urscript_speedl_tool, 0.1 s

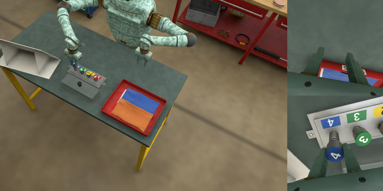R -381 1337 1045, -8 99 -14, 89 0 -46, 31. L 100 1293 1047, -8 99 -13, 89 1 -45, 44. Base. Camera 2271, 8 85 52, 100 -9 0

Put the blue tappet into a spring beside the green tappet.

speedl(in_tool([0.004, 0.004, 0.024, 0.00, 0.00, 0.00]), a=5) # right
rq_move(197) # right
speedl(in_tool([0.000, 0.000, 0.000, 0.00, 0.00, 0.00]), a=5) # left
rq_move(153) # left
set_base([0.000, 0.000, 0.00])
